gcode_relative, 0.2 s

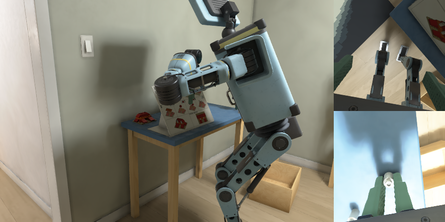R -27 -609 20, 1 0 -100, -54 -84 0, 14. L 279 107 228, 0 0 -100, 0 -100 0, 110. Base. Camera 193 1333 492, 17 -95 -26, -99 -17 1

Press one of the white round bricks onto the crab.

T1 G91 G1 X15.2 Y6.7 Z12.8 A0.0 B0.0 C0.8 S0.5
